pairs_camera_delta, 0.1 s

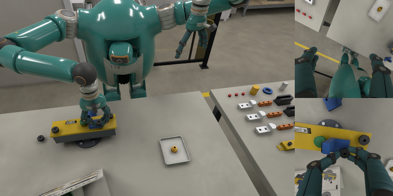R -193 93 731, -2 71 71, 93 -25 27, 15, tips 0 -16 144, 12 17 146, -12 15 145. L 181 -201 771, -2 72 70, -81 40 -43, 126, tips 0 75 145, 12 -74 147, -12 -74 147. Base. Camera 1548, 2 -71 -70

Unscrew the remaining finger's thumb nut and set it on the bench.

R: position x=+0 y=-1 z=-1 rotation rx=+0.3 ry=-11.0 rz=-10.9 grip=-15 thumb thumb_x=+0 thumb_y=+19 thumb_z=-9 index index_x=+0 index_y=-17 index_z=-6 middle middle_x=+0 middle_y=-15 middle_z=-6 | L: position x=+0 y=+0 z=+0
